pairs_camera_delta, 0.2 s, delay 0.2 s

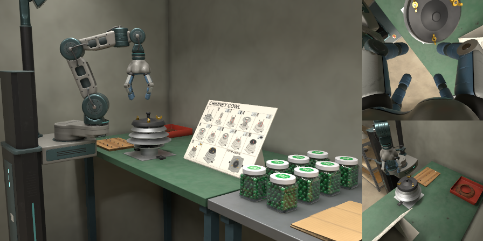R -187 -114 1702, 2 99 15, 75 9 -66, 79, tips 0 -49 157, 49 0 157, 0 49 158, -49 0 158. Base. Camera 437, -1 -99 -15

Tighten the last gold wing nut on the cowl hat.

position x=-4 y=-2 z=-3 rotation rx=-0.1 ry=-0.1 rz=+0.4 thumb thumb_x=+0 thumb_y=+0 thumb_z=+0 index index_x=+0 index_y=+0 index_z=+0 middle middle_x=+0 middle_y=+0 middle_z=+0 ring ring_x=+0 ring_y=+0 ring_z=+0 | base forward=+0 left=+0 turn_left=+0.0
